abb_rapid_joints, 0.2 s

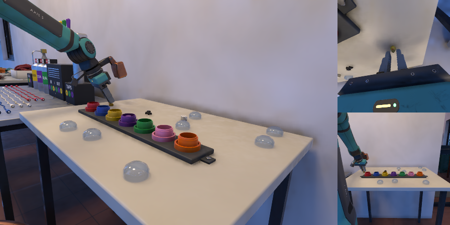R joints -3 -10 124 -19 40 38, 622 -16 29, 44 -19 -88, 39 92 0, 17. Camera 0 -680 191, 84 50 -23, 52 -86 4
MoveAbsJ [-3.2,-9.8,124.4,-18.9,40.5,37.6], vmax, fine, tool0;
g_MoveTo 16.6;

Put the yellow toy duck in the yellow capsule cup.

MoveAbsJ [-3.2,-9.8,124.7,-19.4,40.1,37.8], vmax, fine, tool0;
g_MoveTo 7.9;
